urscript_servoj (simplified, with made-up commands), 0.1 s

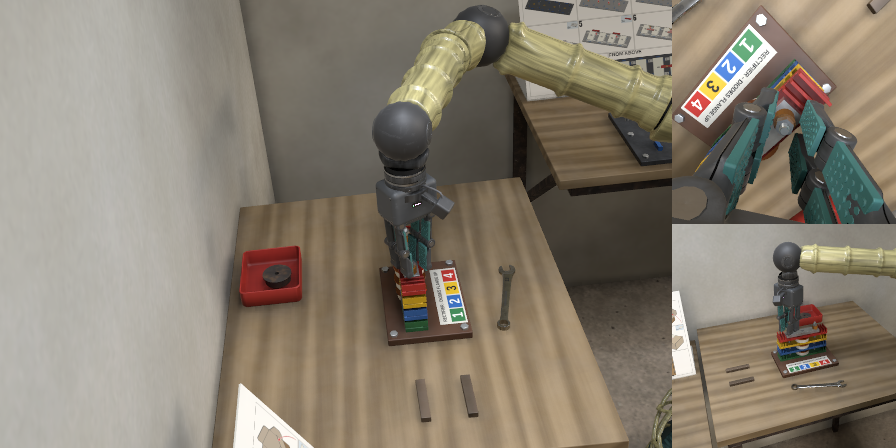R joints 115 34 81 93 -69 -94 -47, 760 -92 138, 1 0 -100, 96 26 1, 22. Torso joints 432. Camera 1057 947 951, -14 -82 -56, -96 24 -11
servoj([2.0146, 0.5910, 1.4181, 1.6275, -1.2041, -1.6456, -0.8149])
rq_move(205)
set_torso([0.432])

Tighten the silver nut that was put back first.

servoj([2.0153, 0.5913, 1.4181, 1.6262, -1.2032, -1.6463, -0.8162])
rq_move(255)
